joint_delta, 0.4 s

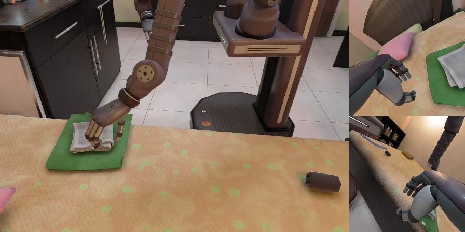R joints 13 59 39 100 3 37 -97, 480 88 220, -9 28 -96, -31 90 30, 45, tips 15 12 140, 21 72 141, 4 72 140, -12 73 136, -27 75 121. L joints 16 57 -38 89 -44 -27 44, 624 623 155, 14 6 -99, -91 -39 -15, 35, tips 15 -17 139, 21 -67 140, 4 -67 140, -13 -67 136, -28 -70 121. Torso joints 408. Camera 434 1229 690, -2 -80 -59, -100 3 0

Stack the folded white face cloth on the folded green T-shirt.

done
